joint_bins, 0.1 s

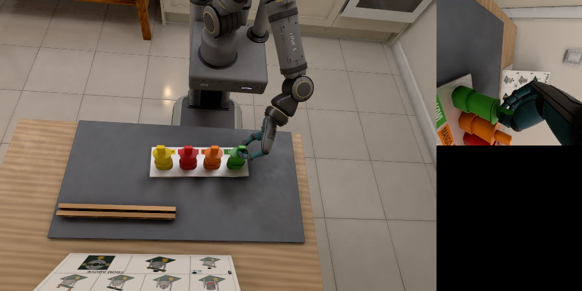R joints -36 17 -5 114 -76 54 58, 495 68 126, 10 -76 -65, 99 12 1, 7, tips 12 29 104, 20 48 105, 4 47 106. Torso joints 495. Base. Camera 805 -59 782, -44 8 -90, -2 100 10

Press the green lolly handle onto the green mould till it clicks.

128 129 128 128 127 127 129 0 128 128 128 128 128 128 128 128 128 128 128 128 128
